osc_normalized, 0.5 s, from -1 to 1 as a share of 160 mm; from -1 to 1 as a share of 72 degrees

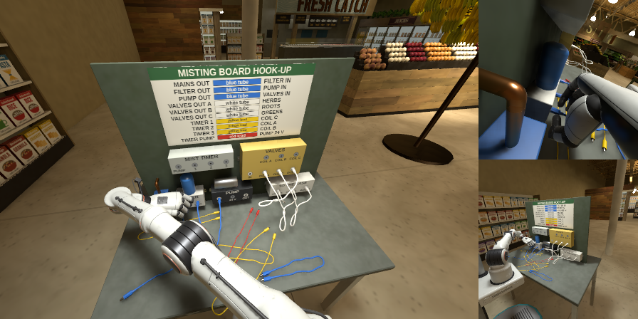R 587 468 861, 35 -19 -92, 14 -96 26, 11, tips 24 44 155, 25 90 157, 9 62 105, -14 57 94, -30 56 84. Base. Camera 29 163 1584, 80 3 -59, 4 -100 0

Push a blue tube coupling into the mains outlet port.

[-0.529, -0.086, 0.188, 0.000, 0.000, 0.000, 0.84, 0.000, 0.000, 0.000, 0.000, 0.000, 0.000, 0.000, 0.000, 0.000, 0.000, 0.000, 0.000, 0.000, 0.000, 0.000, 0.000, 0.000, 0.000]
